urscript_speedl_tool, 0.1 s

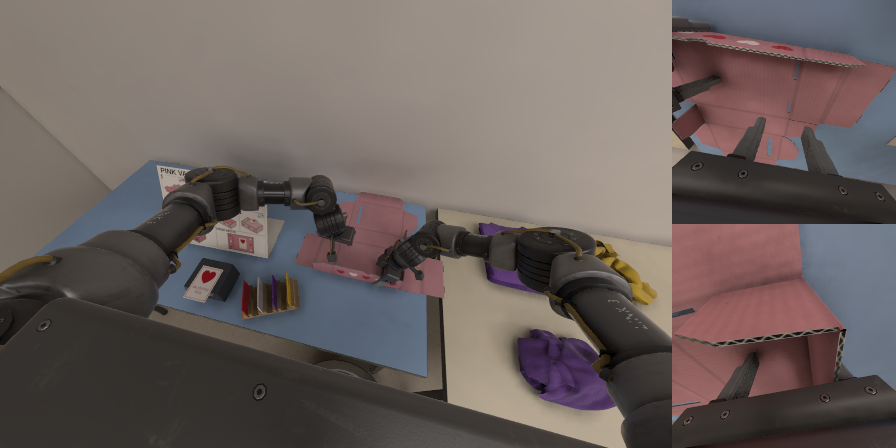R 152 758 364, -33 94 12, -26 3 -97, 73. L 16 658 440, 15 94 31, -94 4 34, 51. Base. Camera 774, 0 79 62, 100 0 0

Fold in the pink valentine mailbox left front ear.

speedl(in_tool([0.000, 0.000, 0.000, 0.00, 0.00, 0.00]), a=5) # right
rq_move(83) # right
speedl(in_tool([0.188, 0.081, -0.082, 0.35, 0.07, 0.27]), a=5) # left
rq_move(231) # left
set_base([0.000, 0.000, 0.00])
